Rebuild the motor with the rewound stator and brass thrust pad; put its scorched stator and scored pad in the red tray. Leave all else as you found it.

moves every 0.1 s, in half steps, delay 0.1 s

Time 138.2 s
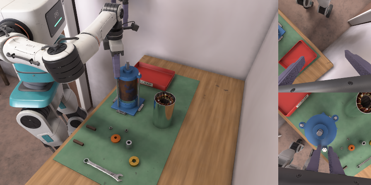C541 R479632430500600500516500401022e454572359 L474613532500600500449500586128e422552586

R500500500500606500500
R500500500500606500500
R500500500500606500500e496482500
R500500500500606500500
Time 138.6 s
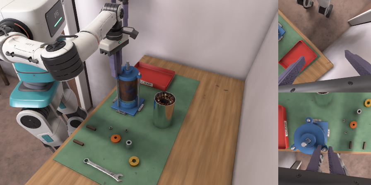C541 R478632430500600500440500420022e454571359 L474613532500600500449500586128e422552586

R500500500500598500500
R500500500500560500500
R500500500500520500500
hold
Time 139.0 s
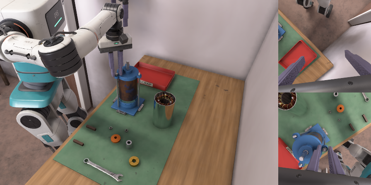C541 R479632430500600500406500465022e454568359 L474613532500600500449500586128e422552586

R500500500500500500478
hold
hold
hold
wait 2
